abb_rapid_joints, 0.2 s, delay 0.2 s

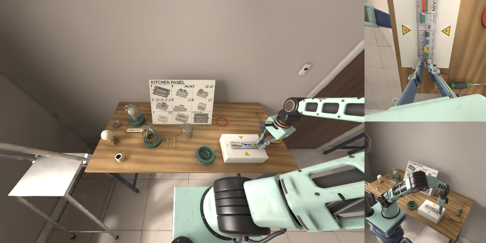R joints 92 43 59 117 -51 50 -109, 330 -304 94, 0 -1 -100, 96 27 -1, 15. Torso joints 415. Base. Head 0 50. Camera -4 135 687, 64 0 -77, 0 -100 0
MoveAbsJ [91.6,42.6,59.0,117.3,-50.6,49.7,-108.8], vmax, fine, tool0;
g_MoveTo 15.3;
Set_torso [415.4];
Set_base [0.0,0.0,0.0];
Set_head [0.0,50.3];

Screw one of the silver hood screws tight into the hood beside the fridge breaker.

MoveAbsJ [91.4,42.8,58.8,117.3,-50.7,49.6,-108.7], vmax, fine, tool0;
g_MoveTo 0.4;
Set_base [0.0,-0.1,0.0];
